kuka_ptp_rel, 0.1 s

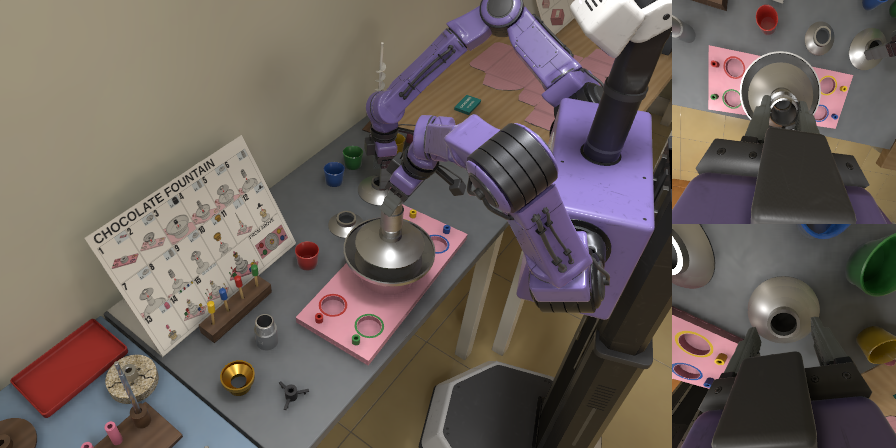R joints 125 35 27 101 -47 -57 26, 505 -257 58, 0 0 -100, 48 -88 0, 73. L joints 157 18 48 127 -44 -52 77, 404 40 247, 33 -9 -94, -28 -96 0, 37. Torso joints 742. Base. Camera 208 963 1116, 23 -67 -71, -95 -33 0

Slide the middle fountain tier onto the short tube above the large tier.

R: PTP_REL {A1 -1.04, A2 -0.30, A3 -0.08, A4 -0.44, A5 -0.61, A6 0.92, A7 -0.15}
L: PTP_REL {A1 -0.31, A2 -0.45, A3 -0.36, A4 0.18, A5 -0.82, A6 0.86, A7 0.28}
L: GRIP(0.0)
